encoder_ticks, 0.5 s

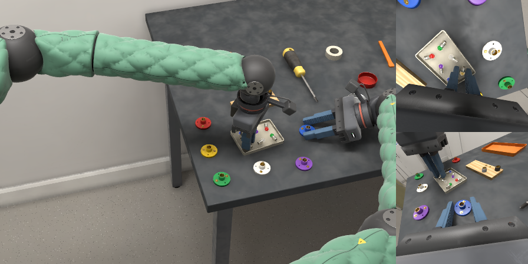R joints 82 34 -101 48 -22 88 -108, 954 -271 14, -31 84 -45, 94 34 0, 38. L joints 86 9 -95 76 87 -84 157, 843 -157 19, -1 0 -100, -100 1 1, 16. Torso joints 585. Camera -11 -457 1019, 61 31 -73, 45 -89 0
2977,2438,896,2590,1798,3051,817,38,3025,2151,972,2916,3038,1097,3837,16,585

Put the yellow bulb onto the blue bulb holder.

2977,2437,895,2590,1796,3049,816,0,3022,2150,970,2916,3033,1099,3835,16,585
